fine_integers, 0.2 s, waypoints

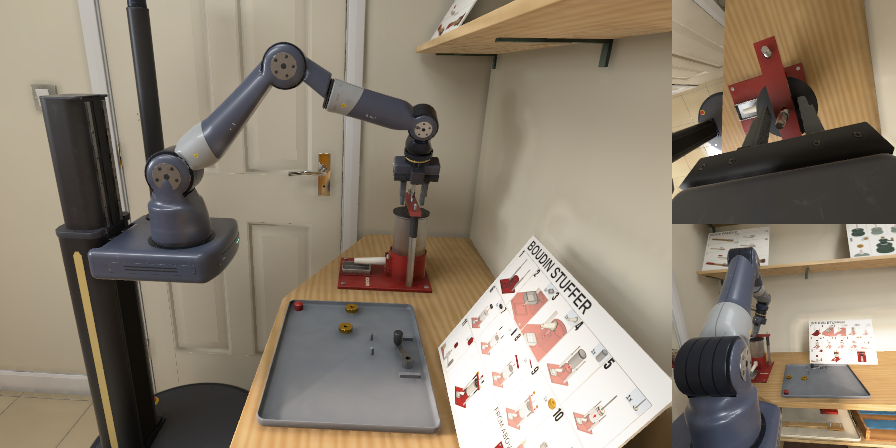R 648 114 226, 0 34 -94, 100 0 0, 41. Base. Camera 507 -1006 546, -5 94 -33, 100 6 2
64836,11438,22623,-20326,-20366,-3537,4074,0,0,0

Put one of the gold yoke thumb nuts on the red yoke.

64769,11130,23381,-20326,-20362,-3540,4074,-18,-2,0
